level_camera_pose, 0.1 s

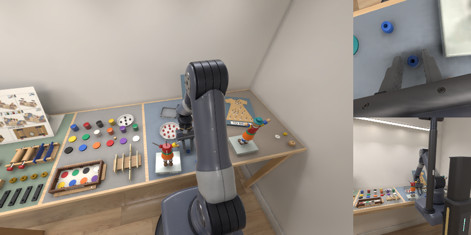R 65 672 371, 12 85 -52, -97 0 -24, 32. Base. Camera 700, 0 74 67, 100 0 0
R516668343512585448403500476032 B500500500

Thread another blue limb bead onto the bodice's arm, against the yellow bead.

R516670343512585448403500476031
